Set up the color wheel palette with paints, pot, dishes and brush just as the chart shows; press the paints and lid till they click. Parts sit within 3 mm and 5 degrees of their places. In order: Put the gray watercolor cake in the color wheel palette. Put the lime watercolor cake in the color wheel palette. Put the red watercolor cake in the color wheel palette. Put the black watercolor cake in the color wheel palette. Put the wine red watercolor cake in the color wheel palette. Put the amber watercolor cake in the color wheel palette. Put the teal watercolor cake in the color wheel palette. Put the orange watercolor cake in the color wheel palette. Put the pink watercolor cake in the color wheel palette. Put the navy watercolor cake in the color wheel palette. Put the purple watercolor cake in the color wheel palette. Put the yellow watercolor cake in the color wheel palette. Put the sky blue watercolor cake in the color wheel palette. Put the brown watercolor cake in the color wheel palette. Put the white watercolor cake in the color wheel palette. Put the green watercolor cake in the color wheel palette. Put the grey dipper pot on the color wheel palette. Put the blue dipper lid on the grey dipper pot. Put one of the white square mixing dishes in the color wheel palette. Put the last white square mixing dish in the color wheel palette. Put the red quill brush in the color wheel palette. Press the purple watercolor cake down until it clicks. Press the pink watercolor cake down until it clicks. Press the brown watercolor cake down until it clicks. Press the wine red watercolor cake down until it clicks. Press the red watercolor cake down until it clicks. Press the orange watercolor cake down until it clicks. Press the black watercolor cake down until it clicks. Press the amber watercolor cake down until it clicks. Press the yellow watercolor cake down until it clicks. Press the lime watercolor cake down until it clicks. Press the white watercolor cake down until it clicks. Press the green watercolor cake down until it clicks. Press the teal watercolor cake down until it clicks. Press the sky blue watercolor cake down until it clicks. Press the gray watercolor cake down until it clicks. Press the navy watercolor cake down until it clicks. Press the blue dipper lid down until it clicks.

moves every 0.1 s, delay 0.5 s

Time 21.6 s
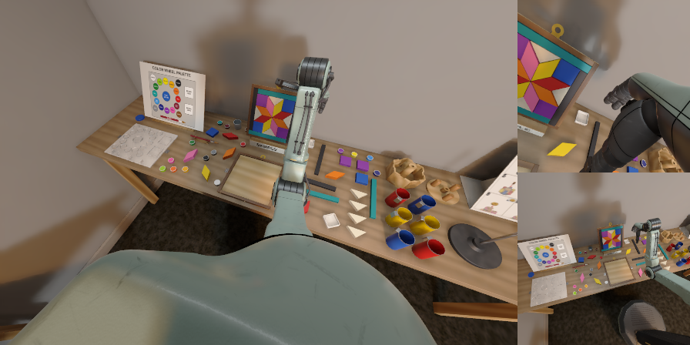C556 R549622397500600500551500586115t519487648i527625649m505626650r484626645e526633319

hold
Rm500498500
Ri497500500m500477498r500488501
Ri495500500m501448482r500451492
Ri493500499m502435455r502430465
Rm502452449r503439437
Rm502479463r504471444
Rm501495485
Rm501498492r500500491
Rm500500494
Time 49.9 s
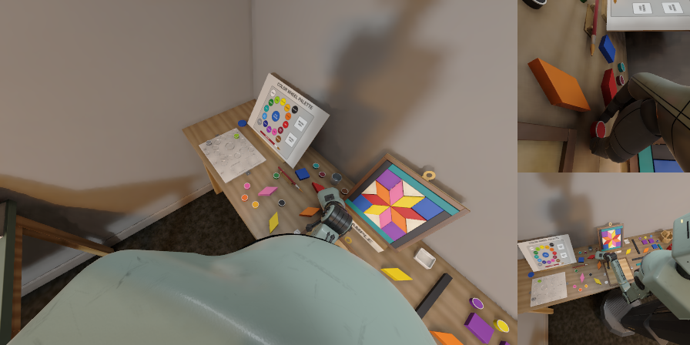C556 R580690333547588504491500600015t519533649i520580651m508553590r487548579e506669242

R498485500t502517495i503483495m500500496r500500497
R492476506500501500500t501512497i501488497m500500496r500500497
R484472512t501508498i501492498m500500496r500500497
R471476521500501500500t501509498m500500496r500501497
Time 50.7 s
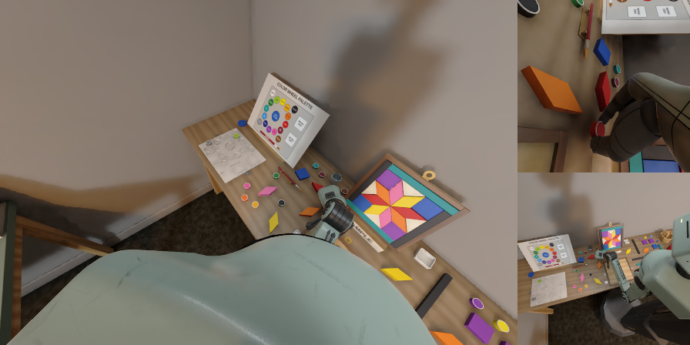C556 R578683334547588504492500600012t519534649i521577650m508552582r487549574e509669245

R454500533t501514496i502486496m500501499r500501498
R451500535500501501500t502516496i503484496r500501499
R449501537501502501500t502517495i503483495
R448500538501502501500
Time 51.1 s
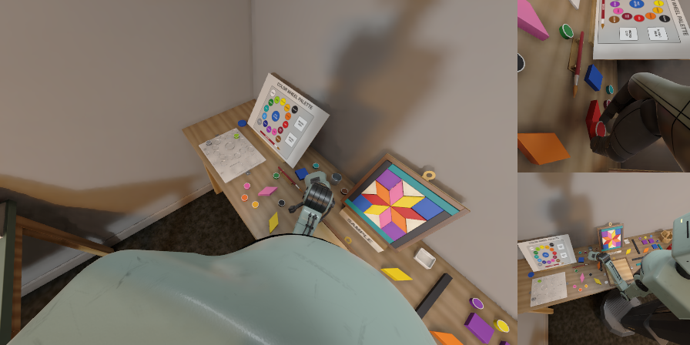C556 R561677346547588502495500600012t519534649i520578651m508553577r487550570e510669249

R447500538500502501500
R447500538500502501500
R446500537501502500500
R446499538501502500500
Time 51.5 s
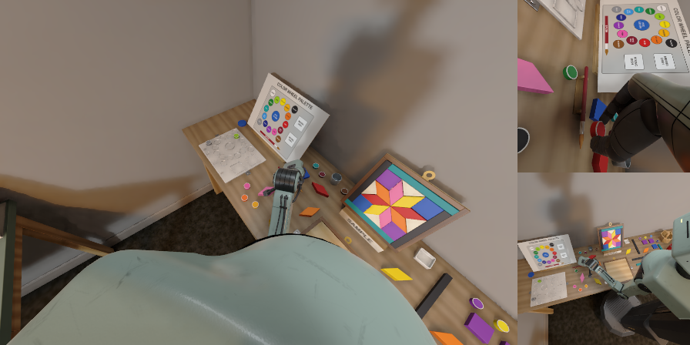C556 R541676361547588500498501600012t520534649i521577651m508554576r487551568e509668260

R447499538501502501500
R447500538500502501500
R447501538500502501500
R449503537501501501500
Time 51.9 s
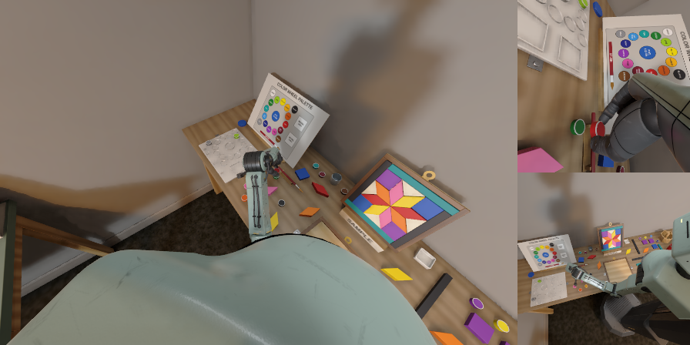C556 R517677378547588498502501600012t520534649i521577651m508554576r487551568e503664276

R455508532501501501500
R465513525501501501500
R478518517
R489520509501500501500
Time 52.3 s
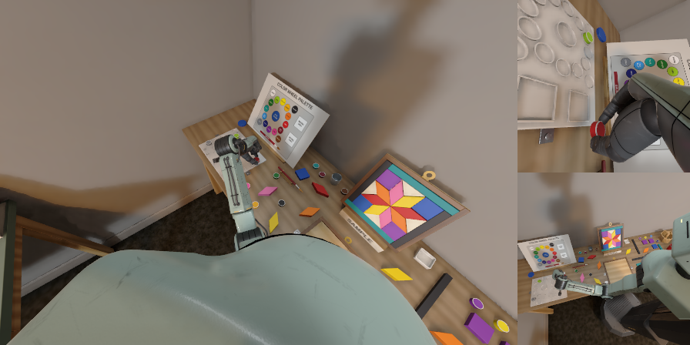C556 R493677395547588496506501600012t520534649i521577651m508554576r487551568e491655293

R497516503
R501509501
Rt502513497i501486496
Rt502509499i500491498m500500499
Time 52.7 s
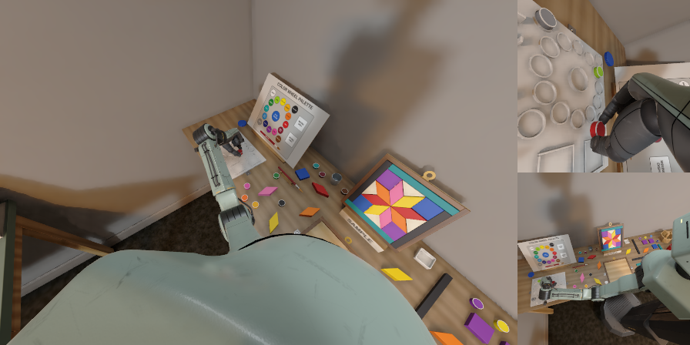C556 R475681408547588495509501600012t520534649i521577651m508554576r487551568e482646303

Rt502508498
Rt502509498i501492498m500500501
R500501499t501506499i501494499m500500501
R500503498t500501500i500498500
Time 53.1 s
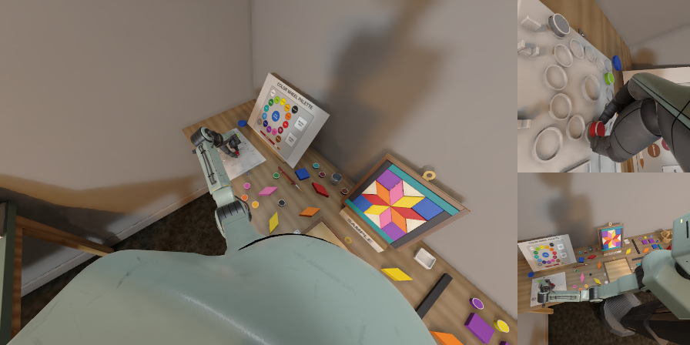C556 R473687410547588495509500600012t520534649i521577651m508554576r487551568e482645304

R500504498t499499500i500500499m500500499
Ri500500499
Rt500499500i500501500
Rt500499500i500501500
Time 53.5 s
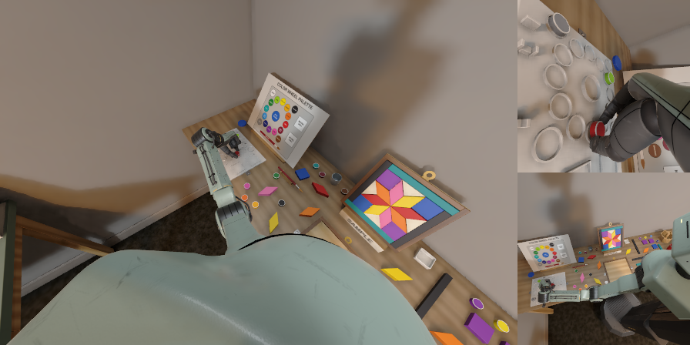C556 R473687410547588496509500600013t520534649i520578651m508554576r487551568e482646303

R500497500t500496500i499504500
R500489500t500494500i499506500m500499505r500498504
R503482497500500501500t500493500i499508500m500499507r500499506
R511478487500500503500m500500507r500499508
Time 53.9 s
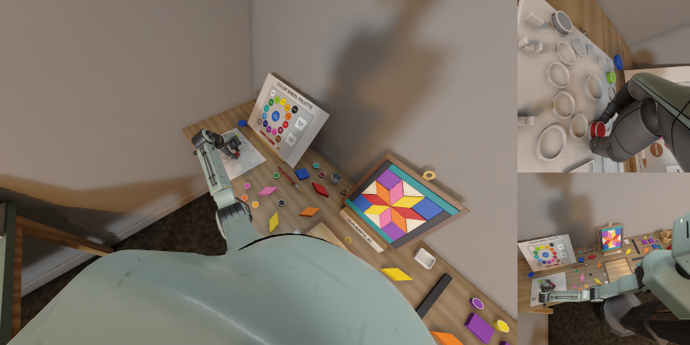C556 R473688409547588496509500600016t519532649i520579650m508554575r487551568e482646303

R519479477500500504500i500502499m500500507r500499507
R526485469500500506500m499500507r500499506
R530492464500500507500
R533496460500500508500
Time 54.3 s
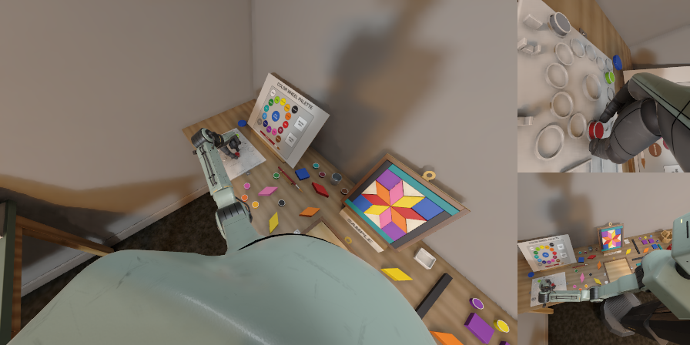C556 R473685409546588496509500600022t519528649i520584651m508553578r487550570e482646303

R536498456500501508500m500500502
R539500453500501509500
R543501449499500510500
R544500448499500510500
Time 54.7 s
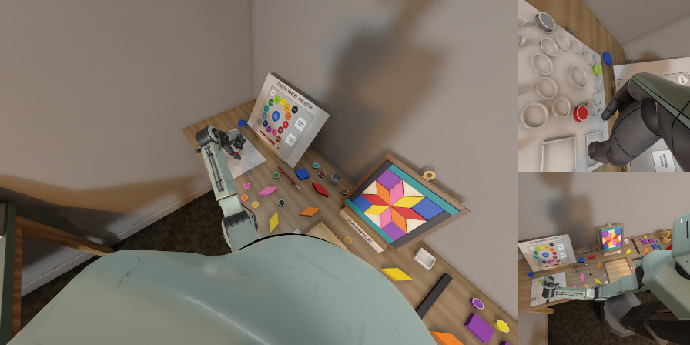C556 R482677398539592497508500600027t519524649i519588650m508552587r487549578e491655292

R543500448500501510500
R542501450500501510500
R538503454499500509500
R534504458499500508500
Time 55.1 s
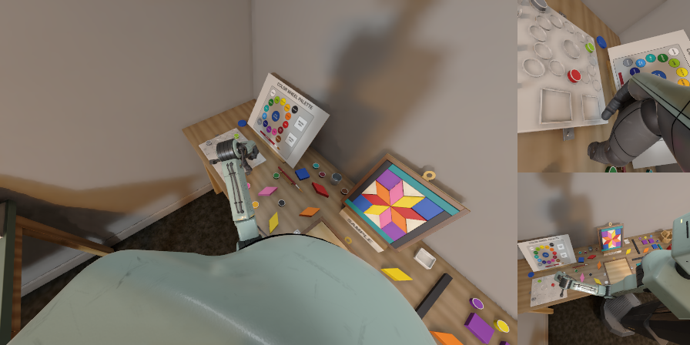C556 R495676381528596499509499600027t519524649i520588650m508552589r487549579e499663279

R530509464500500507500
R526514469500501506500
R518516479499501504500
R508515490
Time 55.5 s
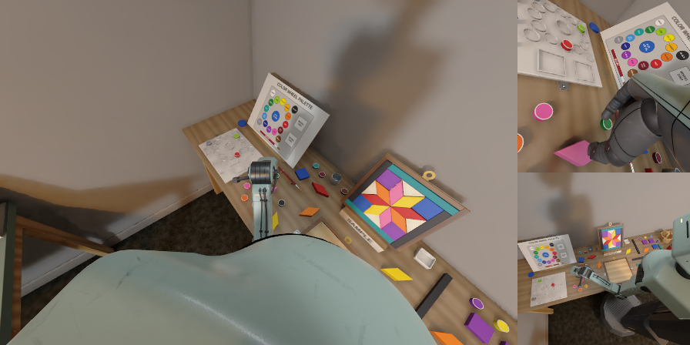C556 R513676359513599500509499600027t519524649i520588650m508552589r487549579e508668258

R502511498
hold
R500501500
hold
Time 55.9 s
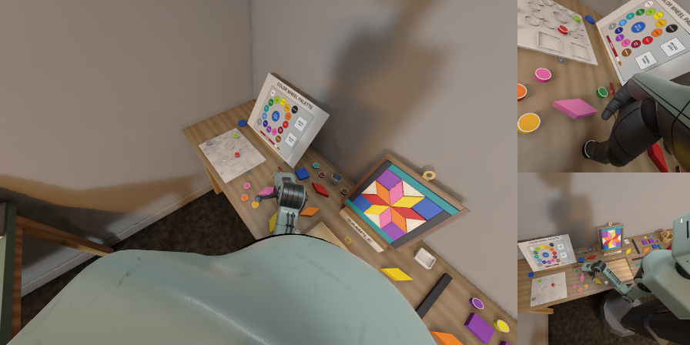C556 R527681341500600501509499600027t519524649i520588650m508552589r487549579e507669240

Rt500502499i500501500
R501506500t500506499i500497500
R502515500i500496500
R501517499t500504500
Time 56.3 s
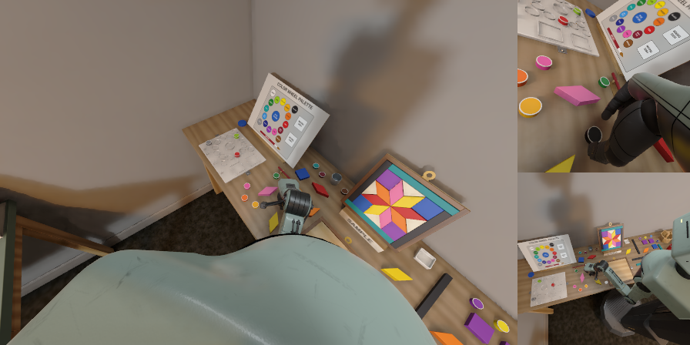C556 R528684340500600500509500600027t519524649i520588650m508552589r487549579e506669238

R500511499t500503500i500496500
R500505500i500496500
Rt500503500i500496500
Rt500503500i500496500
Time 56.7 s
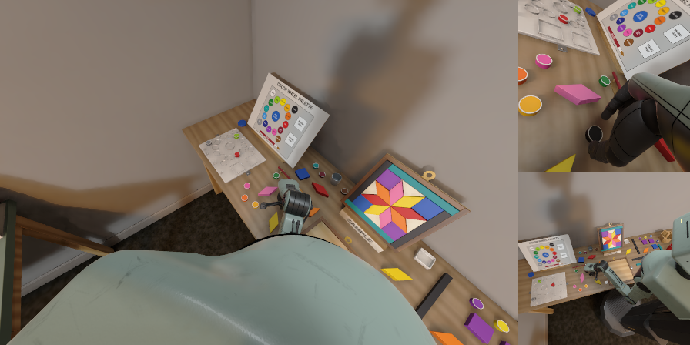C556 R528686340500600500509500600024t520527648i520588650m508552589r487549579e506669238

Rt500503500i501495500
Rt500503500
Rt500503500i501495500
Rt499500500i500497500
